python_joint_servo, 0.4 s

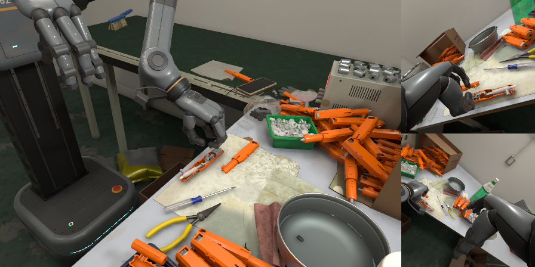R joints 60 65 -31 123 65 -98 60, 559 -175 1036, 0 0 -100, 100 0 0, 96, tips 17 -13 122, 29 106 123, 6 107 125, -18 107 121. L joints 106 36 -125 96 45 -52 126, 684 44 798, 22 1 -98, -95 -23 -21, 3, tips 18 -31 107, 25 -58 108, 6 -44 74, -13 -40 66. Torso joints 517. Camera 956 -388 1192, -46 67 -57, 82 58 2
right.servo_j([1.042, 1.136, -0.533, 2.154, 1.129, -1.712, 1.040])
right.gripper.move(0.096)
right.move_thumb(0.017, -0.013, 0.122)
right.move_index(0.029, 0.106, 0.123)
right.move_middle(0.006, 0.107, 0.125)
right.move_ring(-0.018, 0.107, 0.121)
left.servo_j([1.844, 0.634, -2.185, 1.683, 0.782, -0.914, 2.197])
left.gripper.move(0.003)
left.move_thumb(0.018, -0.031, 0.107)
left.move_index(0.025, -0.058, 0.108)
left.move_middle(0.006, -0.044, 0.074)
left.move_ring(-0.013, -0.040, 0.066)
torso.move(0.517)

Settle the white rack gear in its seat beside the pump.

left.servo_j([1.822, 0.642, -2.194, 1.711, 0.648, -0.967, 2.302])
left.gripper.move(0.001)
left.move_thumb(0.017, -0.033, 0.107)
left.move_index(0.025, -0.060, 0.108)
left.move_middle(0.006, -0.044, 0.076)
left.move_ring(-0.013, -0.040, 0.067)
